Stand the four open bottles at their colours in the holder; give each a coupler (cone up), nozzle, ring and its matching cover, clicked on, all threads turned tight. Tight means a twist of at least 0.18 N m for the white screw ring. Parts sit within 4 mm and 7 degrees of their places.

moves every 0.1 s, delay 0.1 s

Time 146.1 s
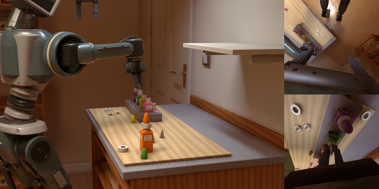C510 R502578735518595473569508572016e495525676 L434492748500600500423500564110e364459735

hold
R500500500
hold
hold
R500500500500500500516
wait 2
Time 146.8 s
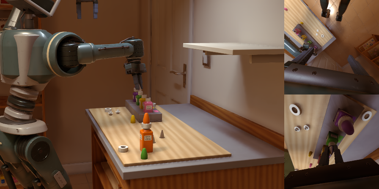C510 R502580735518595473569507572016e495525676 L434492748500600500423500564110e364459735

hold
hold
hold
hold
hold
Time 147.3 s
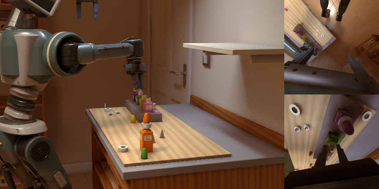C510 R502580735518595473569507572032e495525676 L434492748500600500423500564110e364459735

hold
hold
hold
hold
hold
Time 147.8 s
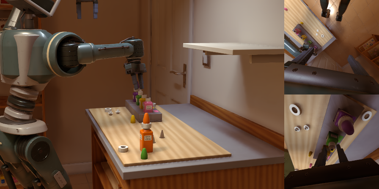C510 R502580735518595473569507572032e495525676 L434492748500600500423500564110e364459735

hold
hold
hold
hold
R500487500
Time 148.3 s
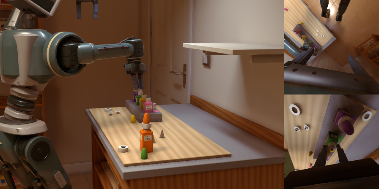C510 R502580735518595473569507572032e495525676 L434492748500600500423500564110e364459735

R501474496501499500518e502480496
R503473480502498501500e511471478
R506483462502497501500
R508494450502497502500
R507502447502496502500
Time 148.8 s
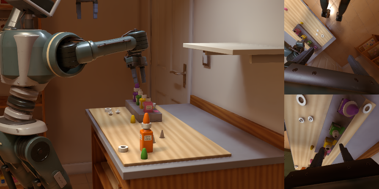C510 R503570725518596477566506574050e499516666 L434492748500600500423500564110e364459735

R505508447502496502500
R504510447502497502500
R504511446502497502500
R503511446502496502500
R501511446501496503500
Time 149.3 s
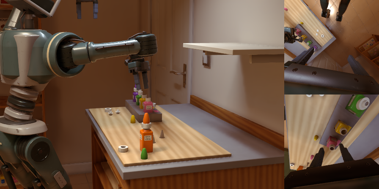C510 R506575696516597482561504579050e508519636 L434492748500600500423500564110e364459735

R500510447501496503500
R499510447502496502500
R499511447502497502500
R498511447501497502500
R497510447501496502500
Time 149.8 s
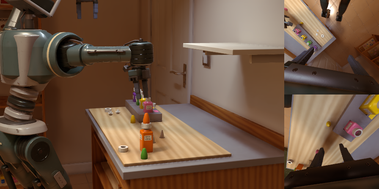C510 R505580668513598487555504583050e503525604 L434492748500600500423500564110e364459735

R496510447502496502500
R495510447502497502500
R494510446501497502500
R493510446501496502500
R492510447501496502500e442510459
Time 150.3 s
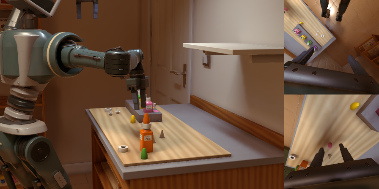C510 R501586640510599492549502587050e483531574 L434492748500600500423500564110e364459735

R492510447501497502500e438510464
R491510447501497503500e438506472
R490510447501496503500e437502478
R489510447501496502500e438501485
R488510448501497502500e443498491
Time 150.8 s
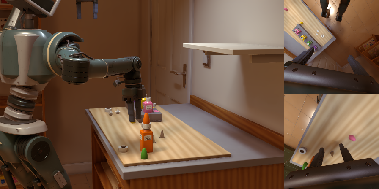C510 R496592612506600496543501590050e450534557 L434492748500600500423500564110e364459735

R490508458500497502500e458498496
R493506471500498502500
R494505476500498501500
R494505477501498501500e485471500 Le500500500
R493506477501498502500e496437502
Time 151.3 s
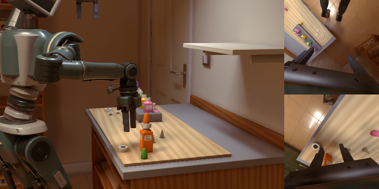C510 R491596594503600498539500592050e428533554 L434492748500600500423500564110e364459735

R493506477501498502500e508421509
R493506478501498501500e512429515
R493506477501498501500e514444517
R493509479e516464515
R495516485500499501500e517483508
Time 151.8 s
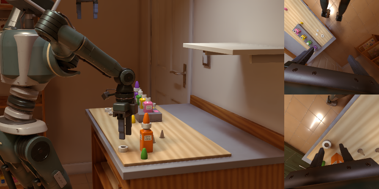C510 R487599581500600500536500593050e431500559 L434492749500600500423500564110e364459735

R497517491e515494504
R499510496e509498502
hold
hold
hold
hold
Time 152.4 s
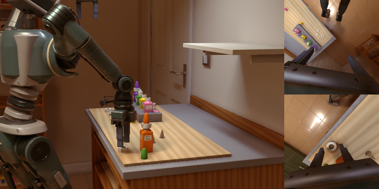C510 R486604578500600500535500594050e437495562 L434492748500600500423500564110e364459735

R499506500e506500500
R499512500e512500501
R499513500e514499502
R500510500500500500478e513499503
R500506500e508499502
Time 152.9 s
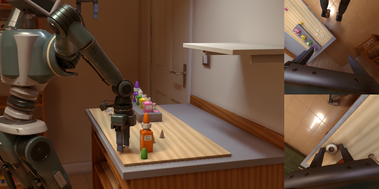C510 R486608578500600500535500594050e441495562 L434492748500600500423500564110e364459735

R500503500e503501500
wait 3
R500500500500500500493
R500500500500500500504
hold
hold
R500489506500498500500
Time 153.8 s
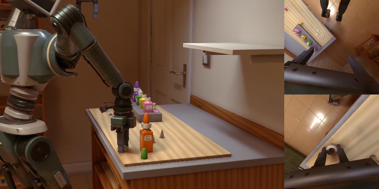C510 R486609578500600500535500594033e443495563 L434492748500600500423500564110e364459735

R501479515500496500500
R503479532500493500500
R504485546501491500500
R505488553501489501500
R505489554501488501500
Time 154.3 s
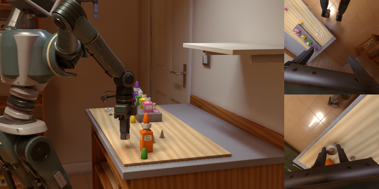C510 R488601593500600500524500597033e444491565 L434492749500600500423500564110e364459735

R505489555501488500500
R505489554501489499500e529515503
R505488555500489500500e534520503
R505488554500489500500
R505488554501488500500
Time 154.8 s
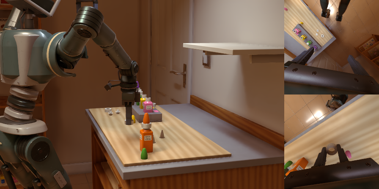C510 R491594622500600499503501600033e460497567 L434492748500600500423500564110e364459735

R505488553501488500500
R506488554501489500500
R506489554501489500500
R505489553500489500500
R505488554500488500500
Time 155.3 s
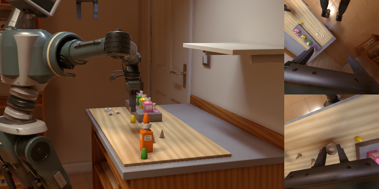C510 R494588650500600500481500598033e483515576 L434492748500600500423500564110e364459735

R505488554500488500500
R505488554501489500500e530547557
R505488554501489500500e524537561
R505488554500488500500e518529562
R504489554500488500500e515512560
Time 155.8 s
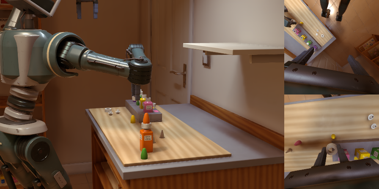C510 R497581679499600500461500592033e501542603 L434492748500600500423500564110e364459735

R504489554500488499500e512494555
R505488553501488499500e509484552
R505488554501488500500e505480551
R505489554501488500500e501482550
R505489553501488499500e497480550
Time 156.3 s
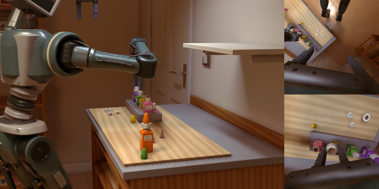C510 R500574708499600499441500581033e507540633 L434492748500600500423500564110e364459735

R505489552500489499500e493481548
R505490550501489500500e489488548
R504499538501492500500e489497536
R503507524501495500500e493499521
R502508510e497501508 Le500502500
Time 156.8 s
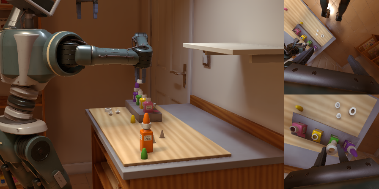C510 R503570732500600499428501569033e503533659 L434492749500600500423500564110e363459735

hold
hold
hold
R500501500
hold
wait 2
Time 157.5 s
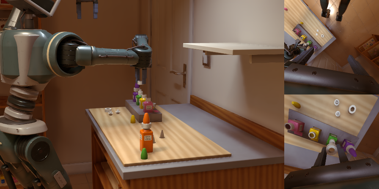C510 R503572734500600500427500568033e503533660 L434492748500600500423500564110e364459735

R499503501
R498508501
R498515501
R499520500
R500518500
R500514500
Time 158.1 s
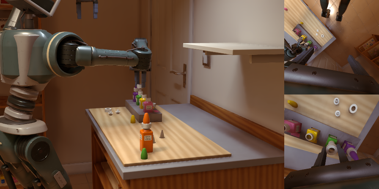C510 R503578734500600500427500568033e503536660 L434492748500600500423500564110e364459735

R500507500
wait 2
R500500500
R500501500
R501502500500501500500
R501503500500508500500
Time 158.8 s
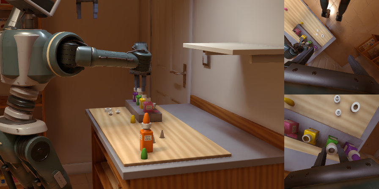C510 R503582734500600500427500568033e502537660 L434492748500600500423500564110e364459735

R500504500500517500500
R500504500500531500500
R500504501500542501500
R500504501500548501500
R499504500500548501500
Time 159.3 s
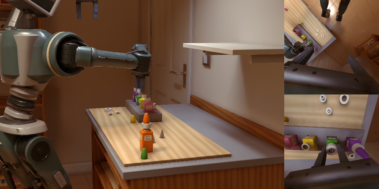C510 R503583734500600500461500592033e502538660 L434492748500600500423500564110e364459735

R499503499500549501500
R499503498500549501500
R500503498500549501500
R500503498500548501500
R501503498499549501500
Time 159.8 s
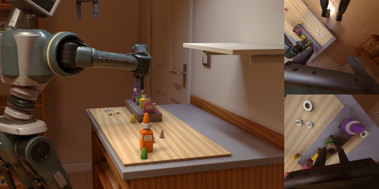C510 R503583734500600501547499588033e502540660 L434492748500600500423500564110e364459735

R501503499499549501500
R502503500499548501500
R501503500499549501500
R500502500499549500500
R500502500499549500500
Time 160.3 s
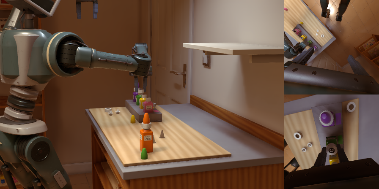C510 R503583734500600501596500529033e502542660 L434492748500600500423500564110e364459735

R499502500499548500500
R499502500500549500500
R498502499500549501500
R499502498500549501500
R499503498500548501500
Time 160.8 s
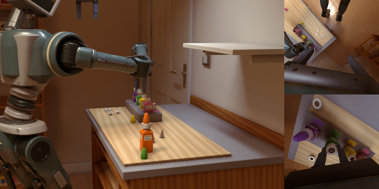C510 R503583734500600500577500437033e501544661 L434492748500600500423500564110e364459735

R500503498499549501500
R501503499499549501500
R501502499499549501500
R501502500499549501500
R500502500499548501500
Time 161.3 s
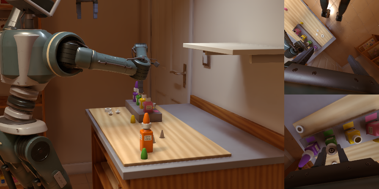C510 R503583734500600501509501400033e501546661 L434492748500600500423500564110e364459735

R500502500499549500500
R500503500499548500500
R500502499500548501500
R500502499500549501500
R500502500499540500500
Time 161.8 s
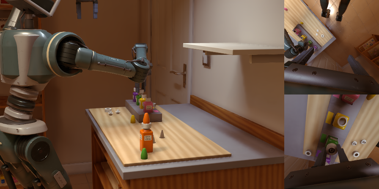C510 R503583734500600500423500436033e499549662 L434492748500600500423500564110e364459735

R500502500499521500500
hold
R500502499
hold
R500502500500490500510
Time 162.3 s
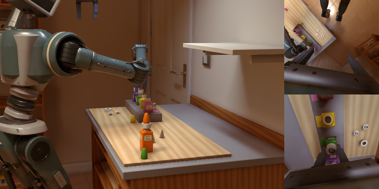C510 R503583734500600500405500468033e499550662 L434492748500600500423500564110e364459735

R500502500500469500500
R500502500500451500500e505488497
R500500499500445499500
R500499500500444499500
R499500500500445499500
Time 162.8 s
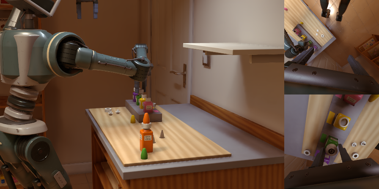C510 R503584734500600500440500420043e500546661 L434492748500600500423500564110e364459735

R500500500500445500500
R500500500500445500500
R500499500500445499500
R500500500500444499500
R500500500500444500500
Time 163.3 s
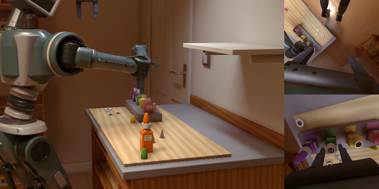C510 R503584734501600500536500407043e501543660 L434492748500600500423500564110e364459735

R500500500500444500500
R500500500500444499500
R500500500500444499500
R500500500500445500500
R501500500500445500500
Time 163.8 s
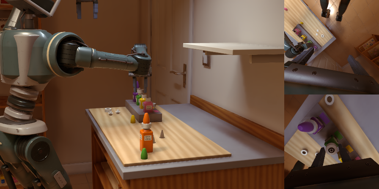C510 R503584734501600500599499483043e502541660 L434492748500600500423500564110e364459735

R501500500500444500500
R500500500500444500500
R500500500500444500500
R500500500500444499500
R500500500501444499500
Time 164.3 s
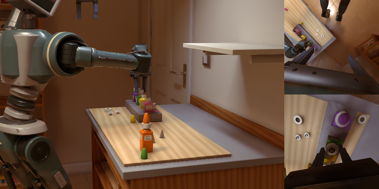C510 R503584734500600500566500575043e502539660 L434492748500600500423500564110e364459735

R500500500500444500500
R500500500500444500500
R499500501500444500500
R500500500500444499500
R500500500500444499500
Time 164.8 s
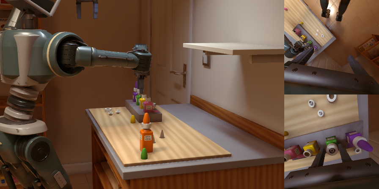C510 R503584734500600500471499596043e503537659 L434492748500600500423500564110e364459735

R500500500500444499500
R500500500500444500500
R500500500500456500485
hold
R500500500500506500500
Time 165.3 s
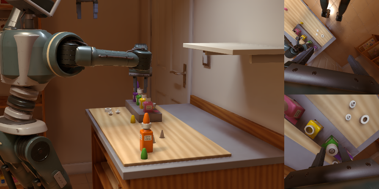C510 R503584734500600500405500530038e503536659 L434492748500600500423500564110e364459735

R500500500500533500500
R500500500500550500500
R500500500500555500494
R500500500500556501500
R500500500500556501500
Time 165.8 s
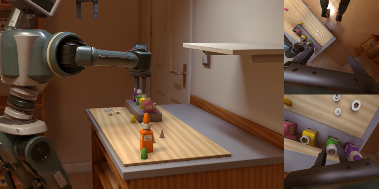C510 R503584734500600500436500577033e503536659 L434492748500600500423500564110e364459735

R500500500500556501500
R500500500500556500500
R500500500500556500500
R501500500500556501500
R501500499500556501500
